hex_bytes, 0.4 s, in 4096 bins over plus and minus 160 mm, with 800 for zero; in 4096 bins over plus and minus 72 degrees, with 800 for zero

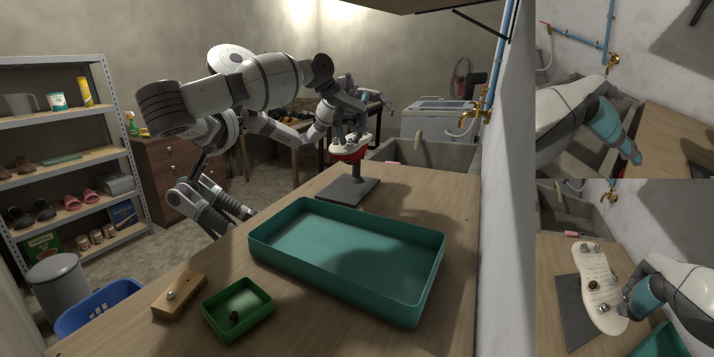R 256 243 902, 0 100 -1, 100 0 7, 10, tips 21 36 153, 23 80 155, 9 53 90. L 513 246 1363, 1 68 -73, -100 3 2, 119, tips 21 13 152, 30 -130 154, 6 -130 154. Camera 467, -3 37 93, 100 8 0

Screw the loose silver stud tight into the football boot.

8008098078037FF449EA980080080080080080080181581C800800800800800800000800800800800800800800800800
